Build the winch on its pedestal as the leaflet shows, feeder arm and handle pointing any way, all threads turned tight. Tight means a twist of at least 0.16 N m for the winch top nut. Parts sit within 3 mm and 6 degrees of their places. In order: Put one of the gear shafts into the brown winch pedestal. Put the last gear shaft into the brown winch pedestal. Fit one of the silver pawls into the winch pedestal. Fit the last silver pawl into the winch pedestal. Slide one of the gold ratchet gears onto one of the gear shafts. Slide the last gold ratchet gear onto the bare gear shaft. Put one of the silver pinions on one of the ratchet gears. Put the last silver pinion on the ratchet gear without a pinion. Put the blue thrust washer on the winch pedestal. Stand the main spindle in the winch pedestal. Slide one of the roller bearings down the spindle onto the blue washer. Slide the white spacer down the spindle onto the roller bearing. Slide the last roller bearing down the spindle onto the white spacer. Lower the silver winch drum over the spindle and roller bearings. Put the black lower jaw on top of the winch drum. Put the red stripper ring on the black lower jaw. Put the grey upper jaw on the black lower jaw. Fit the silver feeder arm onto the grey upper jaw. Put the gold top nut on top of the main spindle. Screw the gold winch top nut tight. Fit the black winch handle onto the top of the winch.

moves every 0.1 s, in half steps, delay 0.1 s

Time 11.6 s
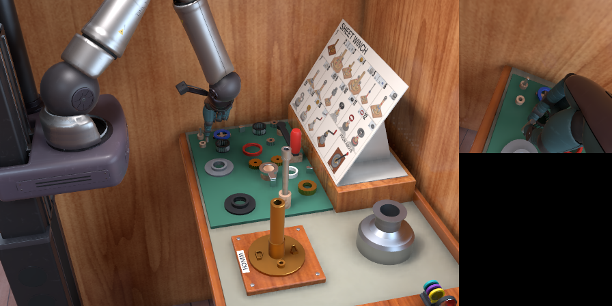C535 R481711572480598500498500600000t515537624i516555625m507545562r490542556l478541551e467578540

R535442351500504502500e498460433
R538460346500510502500e513476433
R542474342500514500500e524490435
R542486340498516500500e534500438
R543490338498518500500e538508436
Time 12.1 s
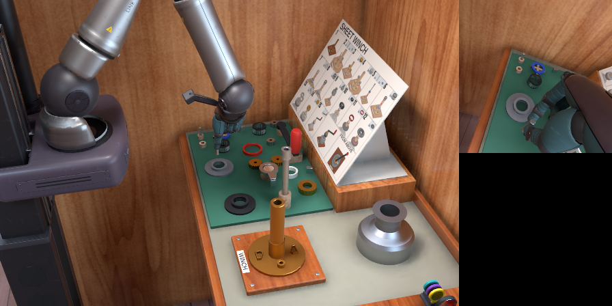C535 R489702543480598502505499600000t515537624i516555625m507545562r490543556l478542551e468573528

R543492338498518502500e542514437
R543492338500518502500e543520433
R542492340500518500500e545524431
R542492340500518500500e543528429
R540492340498518500500e542532427
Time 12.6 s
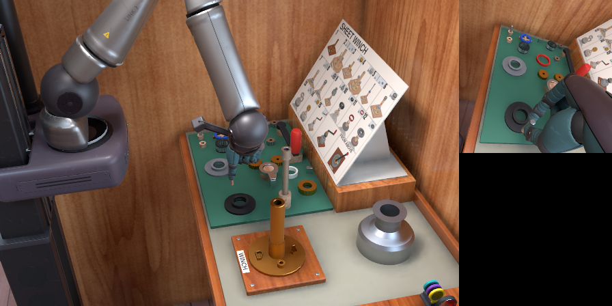C535 R499700505480598505520499598000t515537624i516555625m507545562r490543556l478542551e479577511

R542492340498518500500e540536424
R542494342500518500500e538540420
R546498343500520500500e539548414
R555524366500528500500e543562419
R570564408498540500500e547576431
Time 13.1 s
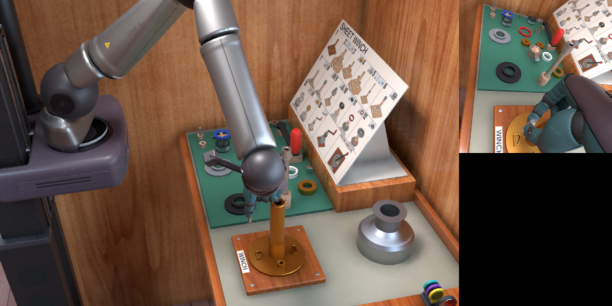C535 R510700471481598508535500594000t515537624i516555625m507545562r490543556l478542551e487586493

R578596454498548500500e547586449
R578610488498550500500e542584467
R559600512500540498500e534570484
R533578526500526498500
R511550528
